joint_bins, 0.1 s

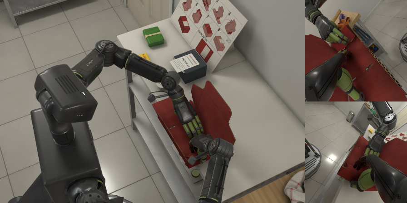R joints 73 29 -78 85 101 -66 -47, 473 -26 888, 0 0 -100, -12 99 0, 38, tips 15 21 124, 24 73 125, 7 74 125, -10 41 62, -21 39 56. L joints 70 50 -83 96 98 -49 -51, 487 143 846, 16 -1 -99, -9 100 -2, 96, tips 14 37 105, 21 -130 107, 4 -130 108, -13 -131 104, -31 -125 84. Torso joints 395. Base. Camera 89 -696 2244, 18 58 -80, 95 -32 -2

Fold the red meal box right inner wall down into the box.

128 128 128 128 128 128 128 57 128 128 128 128 128 128 128 128 129 128 128 128 128 128 128 128 128 128 128 128 128 128 255 128 128 128 128 128 128 128 128 128 128 128 128 128 128 128 128 128 128 128
